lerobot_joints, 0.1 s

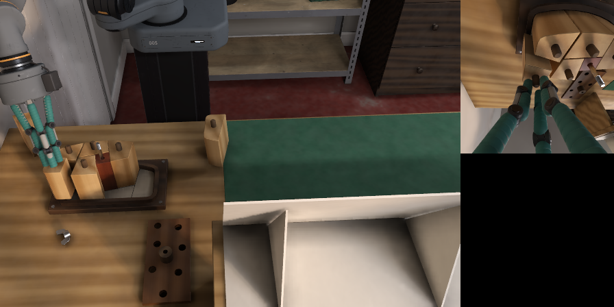R joints 50 -29 28 93 15 49 -106, 649 -203 998, 43 18 -88, -76 60 -25, 16. Torso joints 732. Base. Camera 1332 154 1718, -69 3 -73, 4 100 -1
{"j1.pos": 49.8, "j2.pos": -29.2, "j3.pos": 27.8, "j4.pos": 92.5, "j5.pos": 15.5, "j6.pos": 49.0, "j7.pos": -106.3, "grip.pos": 12, "t1.pos": 732.0, "forward.pos": 0.0, "left.pos": 0.0, "turn_left.pos": 0.0}

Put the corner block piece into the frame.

{"j1.pos": 50.0, "j2.pos": -29.7, "j3.pos": 27.2, "j4.pos": 93.8, "j5.pos": 16.5, "j6.pos": 47.9, "j7.pos": -106.1, "grip.pos": 0, "t1.pos": 732.0, "forward.pos": 0.0, "left.pos": -0.1, "turn_left.pos": 0.0}
